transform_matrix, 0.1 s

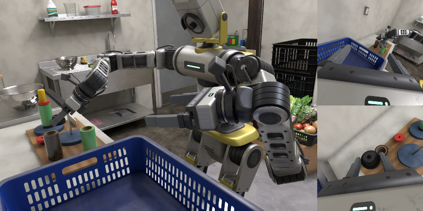R 590 -188 195, 66 -38 -64, -50 -87 0, 55. L 440 308 334, 51 -84 -16, -85 -53 5, 110. Base. Camera 709 745 522, -48 -82 -33, -85 52 -6
right matrix: 0.557 -0.498 0.665 0.590 -0.319 -0.867 -0.382 -0.188 0.767 0.000 -0.642 0.195; gripper: 0.055
left matrix: 0.128 -0.849 0.513 0.440 -0.113 -0.526 -0.843 0.308 0.985 0.050 -0.163 0.334; gripper: 0.110
base: 0.000 0.000 0.000

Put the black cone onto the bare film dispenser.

right matrix: 0.590 -0.396 0.704 0.573 -0.254 -0.918 -0.304 -0.228 0.767 0.000 -0.642 0.218; gripper: 0.049
left matrix: 0.128 -0.849 0.513 0.440 -0.114 -0.527 -0.842 0.308 0.985 0.049 -0.164 0.334
